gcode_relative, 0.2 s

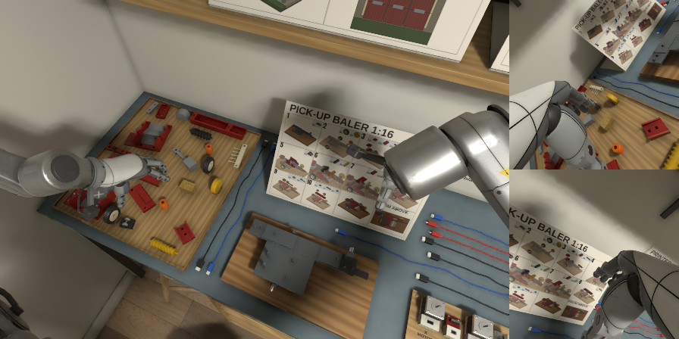R 687 -54 308, 0 0 -100, 100 0 0, 104, tips 9 -10 133, 25 112 135, 6 113 135, -11 113 131. L 387 414 194, 2 7 -100, -99 16 -1, 104, tips 9 10 133, 25 -112 135, 6 -113 135, -11 -113 131. Base. Camera 274 -42 852, 42 35 -84, 61 -79 -2

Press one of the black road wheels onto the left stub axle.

T2 G91 G1 X-2.3 Y0.5 Z-4.0 A-2.5 B0.4 C5.0 S103.7
